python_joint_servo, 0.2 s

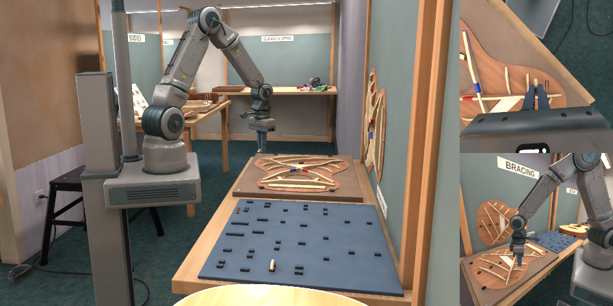R joints -43 27 -14 117 11 37 -8, 432 232 93, -1 0 -100, -51 86 0, 6. Torso joints 564. Base. Camera 134 -1399 482, 10 97 -24, 99 -11 -3
arm.servo_j([-0.752, 0.475, -0.239, 2.050, 0.188, 0.646, -0.147])
arm.gripper.move(0.006)
torso.move(0.564)
base.move(0.000, 0.000, 0.000)

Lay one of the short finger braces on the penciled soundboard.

arm.servo_j([-0.777, 0.539, -0.229, 1.988, 0.214, 0.639, -0.084])
arm.gripper.move(0.000)
